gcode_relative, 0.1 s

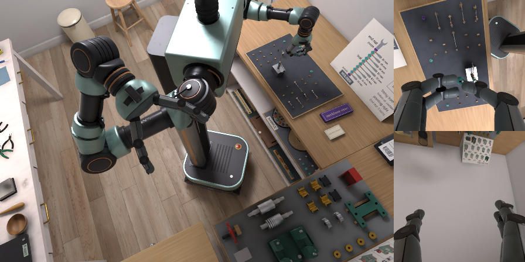R 107 -428 1647, 79 -46 -39, 52 85 5, 126, tips 0 -75 146, 12 74 147, -12 74 147. L 378 376 1025, 0 0 -100, -90 -43 0, 4, tips 0 12 130, 12 -11 131, -12 -7 130. Base. Camera 261 -596 2130, -22 37 -90, 96 26 -12

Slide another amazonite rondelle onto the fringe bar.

T1 G91 G1 X-1.1 Y-0.9 Z-0.1
T2 G91 G1 X-0.7 Y-0.5 Z0.5 A0.0 B-0.1 C0.0 S1.4
M100 (base) -0.4 -0.2 0.0
